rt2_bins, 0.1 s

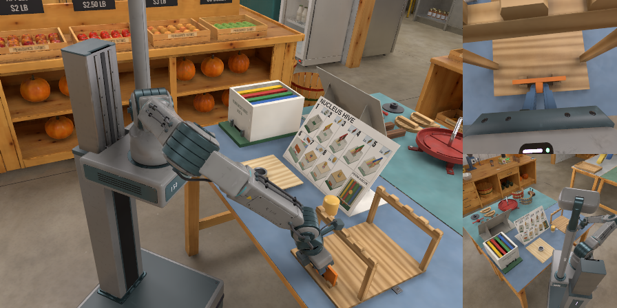R 634 -47 812, 26 33 -91, 78 -62 -1, 13. Base. Camera 671 -856 1668, -32 78 -54, 91 41 5

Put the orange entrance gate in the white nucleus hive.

0 127 128 136 128 128 128 254 128 128 128
